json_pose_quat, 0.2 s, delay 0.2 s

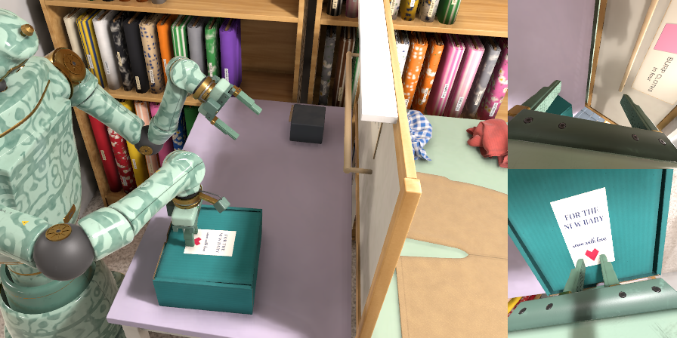R 516 -64 117, 0 -1 -100, 6 -100 1, 28. L 591 243 238, 81 -17 -55, 54 -11 83, 110. Base. Camera 776 -724 944, -12 74 -66, 99 17 0
{"right": {"position": [0.516, -0.064, 0.117], "rotation": [0.007, 0.999, 0.032, -0.003], "gripper": 0.028}, "left": {"position": [0.591, 0.243, 0.238], "rotation": [0.368, 0.682, 0.559, 0.296], "gripper": 0.110}, "base": [0.000, 0.000, 0.000]}

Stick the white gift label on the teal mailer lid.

{"right": {"position": [0.515, -0.065, 0.141], "rotation": [0.004, 0.999, 0.034, 0.002], "gripper": 0.036}, "left": {"position": [0.590, 0.243, 0.238]}}
